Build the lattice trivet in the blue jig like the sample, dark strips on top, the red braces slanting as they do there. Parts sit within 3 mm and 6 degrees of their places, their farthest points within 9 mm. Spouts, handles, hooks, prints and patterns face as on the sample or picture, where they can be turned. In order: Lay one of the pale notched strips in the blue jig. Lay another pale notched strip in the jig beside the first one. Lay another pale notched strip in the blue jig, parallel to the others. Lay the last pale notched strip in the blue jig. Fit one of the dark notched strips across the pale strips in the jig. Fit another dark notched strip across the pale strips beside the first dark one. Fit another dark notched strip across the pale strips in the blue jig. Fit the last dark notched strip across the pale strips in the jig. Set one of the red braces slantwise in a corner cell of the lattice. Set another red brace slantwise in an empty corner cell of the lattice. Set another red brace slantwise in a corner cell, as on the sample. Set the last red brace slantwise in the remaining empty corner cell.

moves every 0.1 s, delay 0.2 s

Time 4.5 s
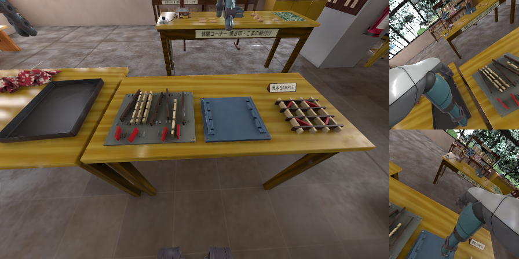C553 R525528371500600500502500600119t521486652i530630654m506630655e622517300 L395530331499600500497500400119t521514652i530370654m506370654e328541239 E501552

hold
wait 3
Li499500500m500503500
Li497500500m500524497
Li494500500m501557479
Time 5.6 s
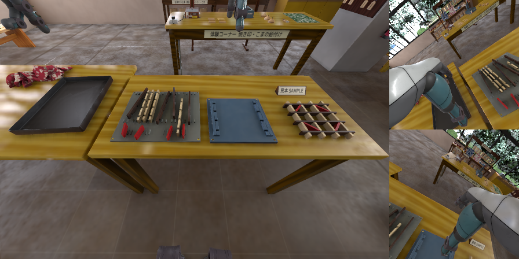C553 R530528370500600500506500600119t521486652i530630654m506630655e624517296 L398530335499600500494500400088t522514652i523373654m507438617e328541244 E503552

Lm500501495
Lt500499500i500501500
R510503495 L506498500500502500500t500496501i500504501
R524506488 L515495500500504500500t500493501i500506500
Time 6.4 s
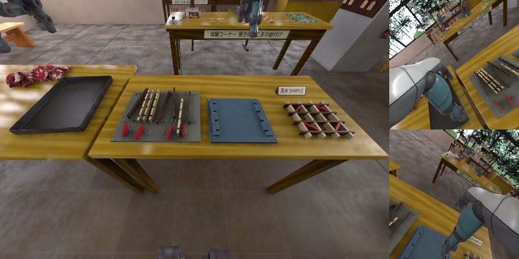C553 R540531364501600501506499600119t521486652i530630654m506630655e632520290 L407529335500600500487500401069t522504653i522385655m508446593e331543251 E503552

R541510479 L551516501499518500500t500490500i500510500e517513534
R541510479 L549519501500519499500t500489500i500510500e516512527
R541510478 L546521501500519499500t500490500i500511500
R541509479 L544522501500519500500t500491500i500511500
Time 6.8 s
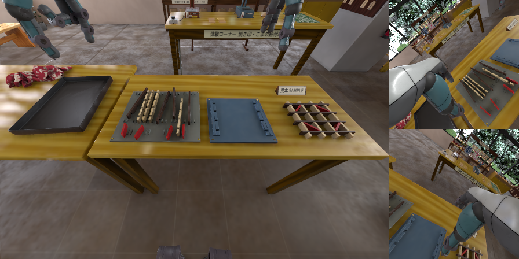C553 R558535355500600501506499600119t521486652i530630654m506630655e646525274 L428535335498600500463499407050t521492654i521397655m508446593e338548267 E503552

R542510479 L542524501500519500500t500491500i501511500
R542511479 L541525502499519500500t500491500i501511500
R542510479e522506450 L539526501499519499500t500490500i501511500
R542510479 L537528501500519499500t500490500i501511500
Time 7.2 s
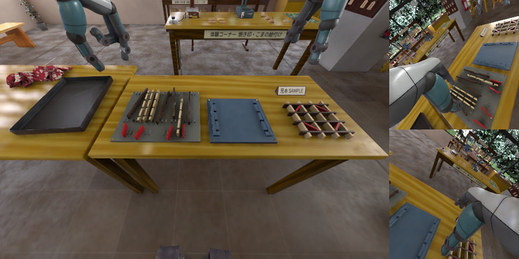C553 R576540346501600501505499600119t521486652i530630654m506630655e657530256 L447544335498600500438499421031t521480654i522411655m508446593e345555278 E503552

R541510479 L535530501500519499500t501489500i501505500
R541509479 L535532501500519500500t501489500i501505500
R542510479 L534536501500519500500t500499499
R542510479 L532538501500519500500t500492497i501513497m500500498e517523510
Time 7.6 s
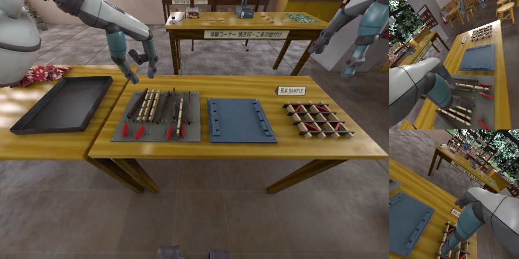C553 R594544336501600500505500600119t521486652i530630654m506630655e665533235 L463556335499600500419499442013t522467654i523421655m508446593e354564286 E503552

R539509480 L529542500500518500500t500498500i500501500m500499500
R535508482 L527546500500518500500
R524506488 L522550501500517500500t499499501
R510503495 L516551501500516500500t500495499i501505499
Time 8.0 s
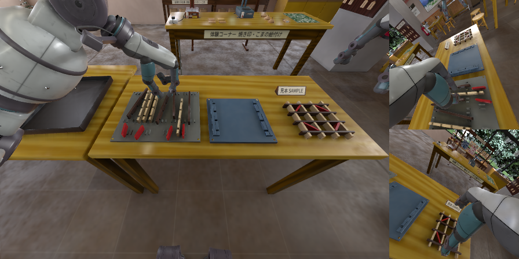C553 R611548327501600500505500600119t521486652i530630654m506630655e669535214 L476573335498600500406498467004t522461653i524428654m508446592e362574291 E503552

R501501500500500500500 L510546501500512499500t500499500i500499500
R499500501 L505537501500509499500t500499500
L502522500500505500500t500501501
hold
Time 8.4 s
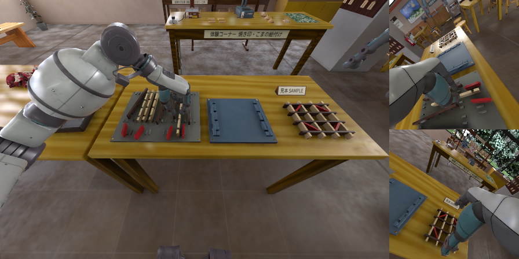C553 R615549325501600500505500600119t521486652i530630654m506630655e669535206 L483593335499600500401499487003t522459653i524427655m508445592e367586290 E503552

L500500500
hold
hold
L499503500500500499500
L499506499
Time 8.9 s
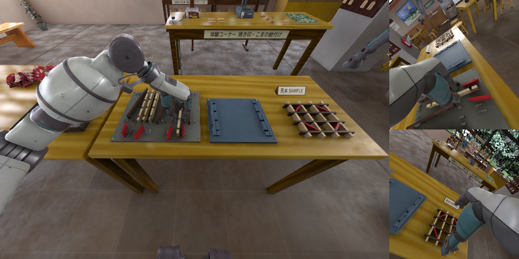C553 R615549325501600500505500600119t521486652i530630654m506630655e669535206 L483597335498600500400498490005t521460654i524424655m508445592e367589289 E503552

L499509499500501499500
L499510500
L500511500
L500510500
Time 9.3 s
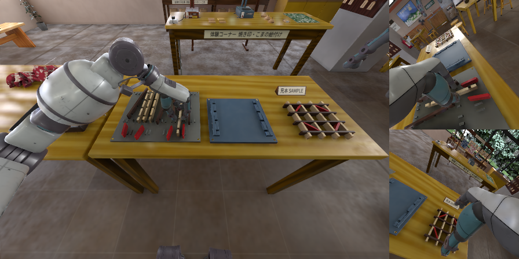C553 R615549325501600500505500600119t521486652i530630654m506630655e669535206 L483599335500600500400500491005t521460654i524424655m508445592e367590287 E503552

L500507500
hold
hold
L500500500t500498500
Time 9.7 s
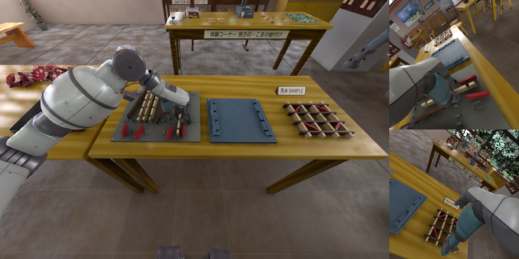C553 R615549325501600500505500600119t521486652i530630654m506630655e669535206 L483603335500600500400500491005t521460654i524424655m508445592e366591286 E503552

L500501500t500494500i500504500
Lt500496500i500505500
Lt500499499i500505500
Li501505500
L501499500t500499499i501505500
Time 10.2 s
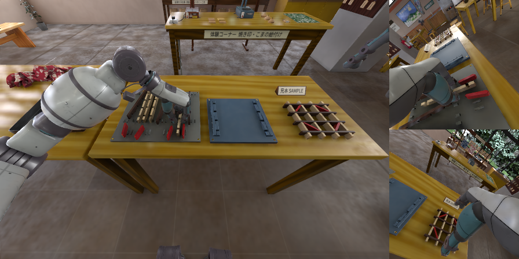C553 R615549325501600500505500600119t521486652i530630654m506630655e669535206 L482604335500600500400500491001t521458654i524428655m508445592e366592286 E503552

L501492500i501506500
L501483500t500495499i500503499
L503470501501498500500t501492498i501505497m500501496
L507462503500495500500t500494498i500502498e506483517
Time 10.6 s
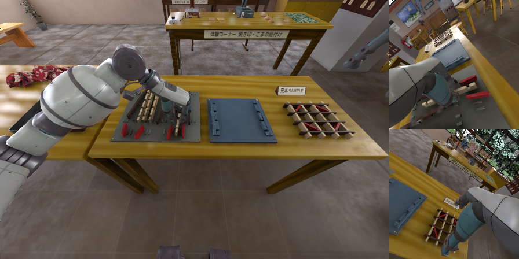C553 R615549325501600500505500600119t521486652i530630654m506630655e669535206 L483602335500600500400500491000t521459653i525433656m508445592e366591286 E503552

L519468507500489500500t500494499i500504499m500500496e514487522
L530480512500484500500t500496499m500500496e523493525
L535489514500482500500t501496499i501506498
L534492514501481500500t501494499i501507498m501500496
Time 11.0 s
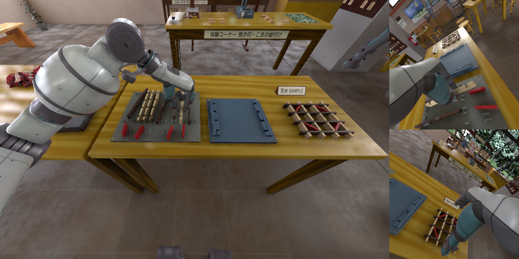C553 R615549325501600500505500600119t521486652i530630654m506630655e669535206 L488588337500600501402500480000t521456653i525432655m508446588e370586293 E503552

L532495512501480500500t501493499i501507498m501500496
L530497511501480500500t501492498i501508497m500500496
L529498511501481500500t501491498i501509497m500499497
L528499511501481500500t501490497m500499497
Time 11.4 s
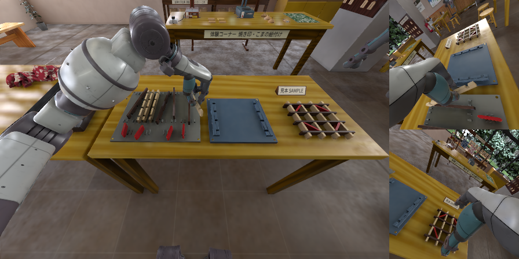C553 R615549325501600500505500600119t521486652i530630654m506630655e669535206 L502585343499600500412499453000t521456653i525433655m509446583e382584303 E503552

L528499511502481500500m500499498
L527499510502481501500i502510496
L527499510501480501500
L527500510501480500500
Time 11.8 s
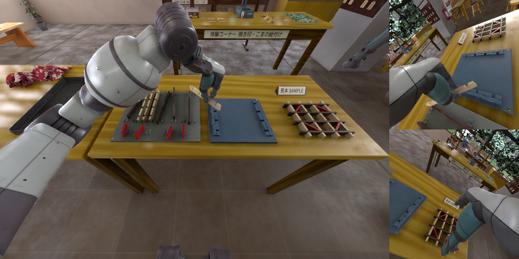C553 R615549325501600500505500600119t521486652i530630654m506630655e669535206 L514584347499600501428500430000t521456653i525432655m509444579e395584310 E503552

L527501510501481500500
L527502510501481501500
L528502511501481501500
L528502511502481501500e540493512
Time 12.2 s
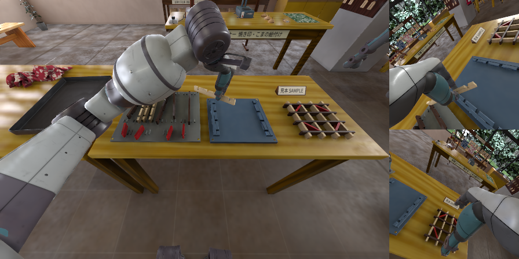C553 R615549325501600500505500600119t521486652i530630654m506630655e669535206 L525584352499600500451500413000t521456653i525432655m509444579e410583317 E503552

L529502511502480501500e538487512
L530503512501480500500e534475514
L532504513501481500500e532466515
L533506513501481500500e534463514
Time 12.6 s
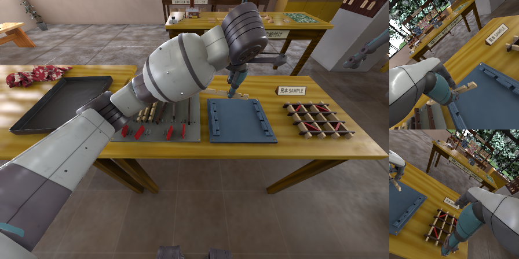C553 R615549325501600500505500600119t521486652i530630654m506630655e669535206 L538585356498600501478500402000t521456653i525432655m509444579e427580322 E503552

L533511513501482500500e535466511
L530517512501484500500e532470508
L518520508501490500500t502491497i501509497m500500499e518478505
L506518503e502485503
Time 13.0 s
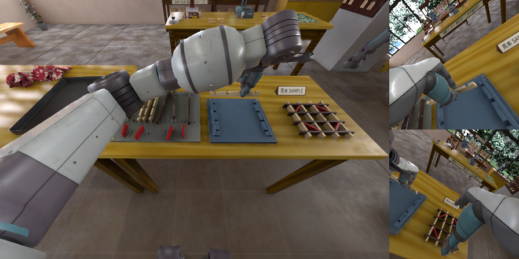C553 R615549325501600500505500600119t521486652i530630654m506630655e669535206 L552589362497600500505501400000t521456653i525432655m509444579e441566327 E503552

L499511501e496491502
Le497496501
Lt501493498i501508497
Lt501496499i501505498m500500501
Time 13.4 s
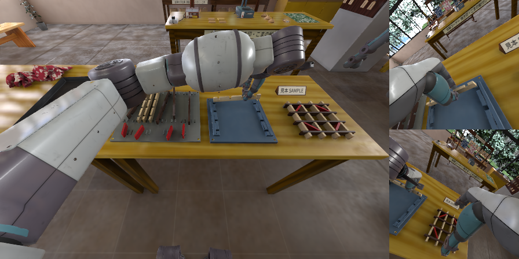C553 R615549325501600500505500600119t521486652i530630654m506630655e669535206 L555595363497600501511501401000t521456653i525432655m509444578e446558329 E503552

Li501505499m500500503
L500502499501499501500t501496499m500501504e502497500
L500503499502498503500e504490501
L501503499502498503500m500500502e506486502
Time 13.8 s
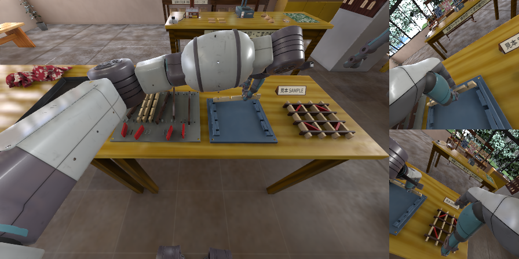C553 R615549325501600500505500600119t521486652i530630654m506630655e669535206 L555595363497600501511501401000t521456653i525432655m509445580e445558329 E503552

L502503499502498503500e506486502
L502503500502499503500e507486502
L501504499502499503500e507487501
L501504499502498503500e507486501
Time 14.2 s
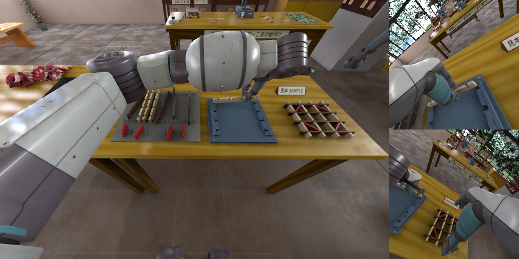C553 R615549325501600500505500600119t521486652i530630654m506630655e669535206 L555597363492600504514505401000t521456653i525432655m509445583e447554330 E503552

L501503499502498503500e507487501
L500505500
L500506500
L499507500
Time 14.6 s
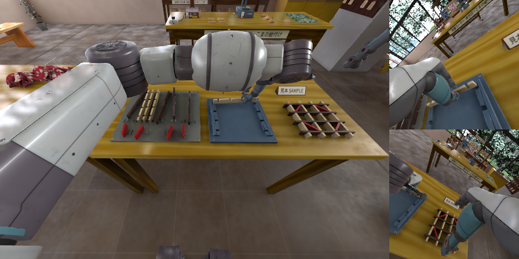C553 R615549325501600500505500600119t521486652i530630654m506630655e669535206 L555598363488599507516509402000t521456653i525432655m509445583e450548330 E503552

L499507500500500501500
L500507500500500502500
L501507500500500503500
hold
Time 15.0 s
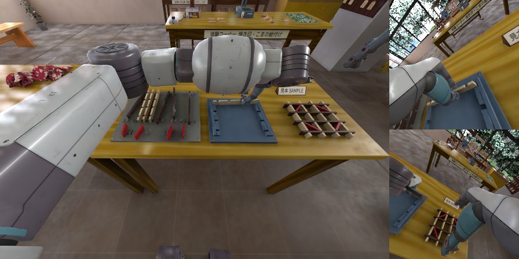C553 R615549325501600500505500600119t521486652i530630654m506630655e669535206 L555601363487599507515509402000t521457653i525432655m509445583e450549330 E503552

hold
L500500500
hold
Lt501497500i500504499
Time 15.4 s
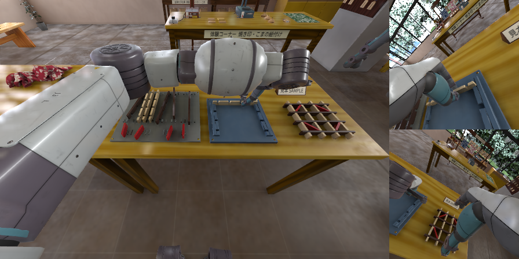C553 R615549325501600500505500600119t521486652i530630654m506630655e669535206 L555602363485599507515509402000t521457653i525432655m509445583e452549330 E503552

Lt500499500i500501500
L500499500t500500499i500499500
L500499500t500500499
L500498500t500501500i500499500
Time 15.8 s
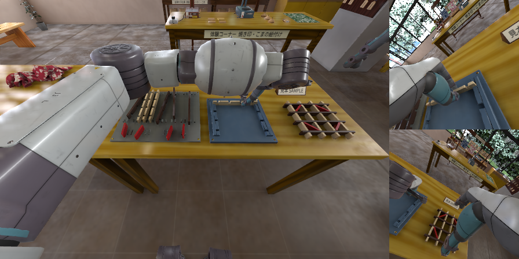C553 R615549325501600500505500600119t521486652i530630654m506630655e669535206 L555602363485599507515509402000t521457654i525432656m509445583e452549330 E503552

L500496500t500501500i500499500
L500494500t501503500i500497499e499491501
L500489500t501504500i500496500e499481501
L496483500500501500500t500502500i499494500m500501504e495472501
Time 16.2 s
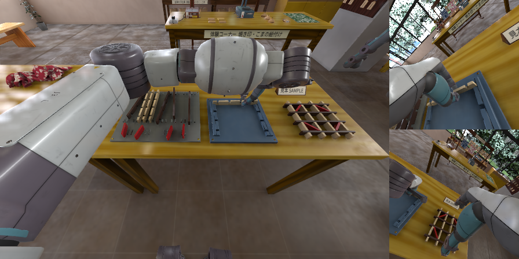C553 R615549325501600500505500600119t521486652i530630654m506630655e669535206 L555601363485599507515509402001t521459653i525430655m509445583e452549330 E503552

L482480500499506500500i499496500m500501506e475474502
L466482501498512500500t500498500m500500503e452483501
L454487502497515500500m500500503e438491498
L451489502496517499500m500500503e432494493
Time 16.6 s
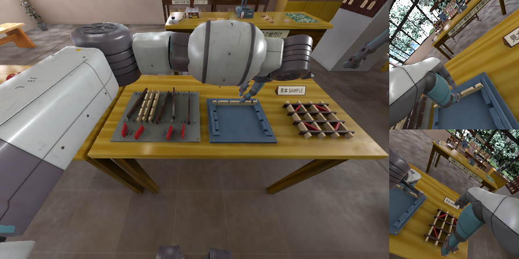C553 R615549325500600500505500600119t521486652i530630654m506630655e669534206 L550594363485599507509509401006t521461653i524425655m509446588e447539331 E503552

L453494501496518500500e434498490
L457495501496518500500m500500503e437507487
L459498500496518500500
L460498501497518500500
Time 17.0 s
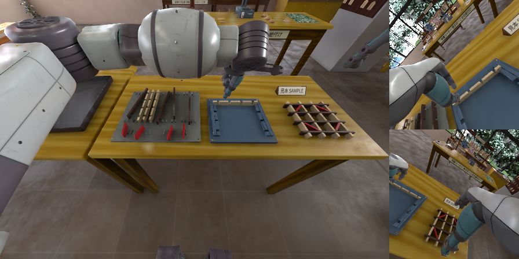C553 R615549325501600500505500600119t521486652i530630654m506630655e669535206 L531591364486599507484505401004t521460653i524424655m509446591e421536328 E503552

L461498502497518500500
L462498501496518499500e450501478
L463499501496518499500e454500477
L463499501496518500500e456501476
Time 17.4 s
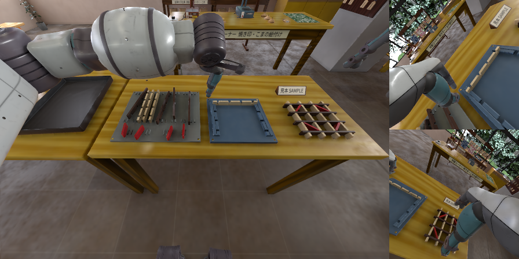C553 R615549325500600500505500600119t521486652i530630654m506630655e669535206 L514590364488599506458500409004t521460653i524424655m509446592e397539321 E503552

L463500502497518500500e459502475
L463500502497518500500e462502475
L463500502496518500500e467502476
L463500501496518500500e469502476
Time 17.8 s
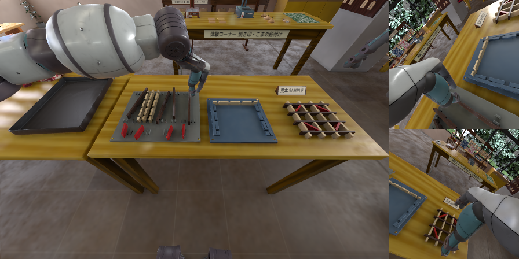C553 R615549325500600500505500600119t521486652i530630654m506630655e669535206 L499590364489599505435497424004t521460653i524424655m509446592e378540311 E503552

L463501502496517499500e471502476
L462503501496517500500
L460502502496518500500
L459502501497518500500
